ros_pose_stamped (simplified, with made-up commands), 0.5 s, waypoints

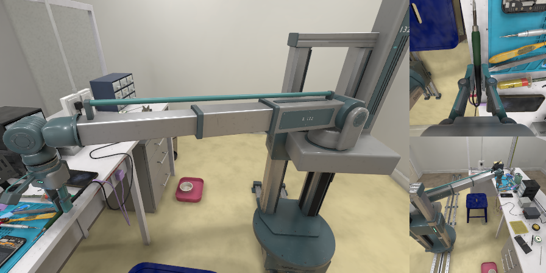R 416 -874 41, 0 0 -100, -7 -100 0, 11. Base. Camera 781 -444 476, -88 -7 -47, -7 100 0
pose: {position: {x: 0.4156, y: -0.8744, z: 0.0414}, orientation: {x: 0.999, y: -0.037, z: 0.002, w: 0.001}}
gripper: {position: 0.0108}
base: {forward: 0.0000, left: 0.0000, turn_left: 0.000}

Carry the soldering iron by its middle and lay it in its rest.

pose: {position: {x: 0.3927, y: -0.8689, z: 0.1013}, orientation: {x: 0.999, y: -0.037, z: 0.002, w: 0.001}}
gripper: {position: 0.0000}
base: {forward: 0.0001, left: 0.0000, turn_left: 0.000}
